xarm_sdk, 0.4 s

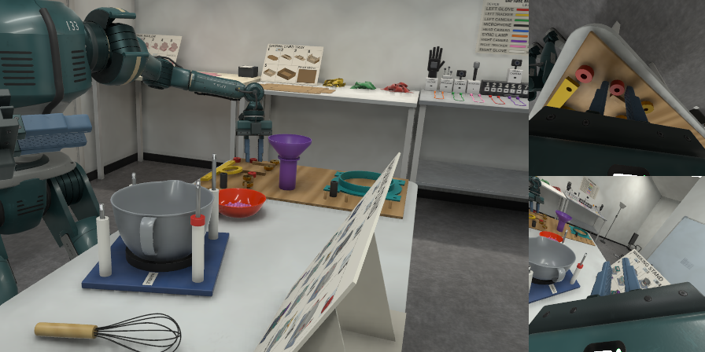R 568 -218 307, 24 97 -1, 69 -16 71, 20. L 130 666 23, 16 -14 -98, 64 77 0, 29. Base. Camera 1096 -540 439, -58 76 -29, 79 62 4
right.set_servo_cartesian([568.5, -217.9, 307.3, 90.8, -45.1, 165.4])
right.set_gripper_position(152)
left.set_servo_cartesian([130.2, 666.2, 22.5, -179.8, 12.3, 140.3])
left.set_gripper_position(225)
base.move(0.0, 0.0, 0.0)

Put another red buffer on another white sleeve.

right.set_servo_cartesian([568.4, -217.7, 307.3, 90.9, -45.1, 165.4])
left.set_servo_cartesian([129.8, 666.3, 22.6, -179.9, 12.3, 140.3])
left.set_gripper_position(1)
